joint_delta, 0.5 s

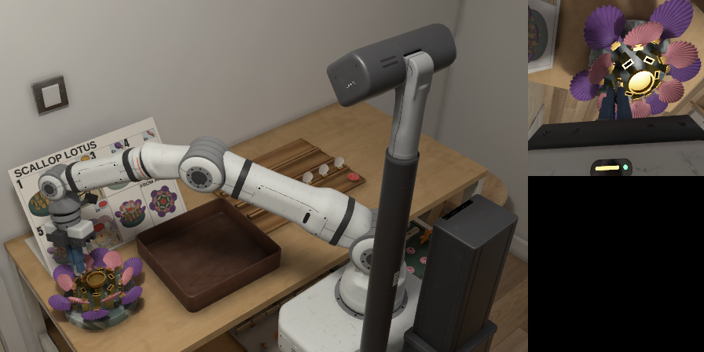R joints -38 63 49 12 76 97, 587 467 108, -23 8 -97, -87 -46 17, 3. Torso joints 512. Base. Camera -575 844 1205, 62 -52 -59, -64 -77 0

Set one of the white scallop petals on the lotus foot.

R500506501500494498497 B500500500
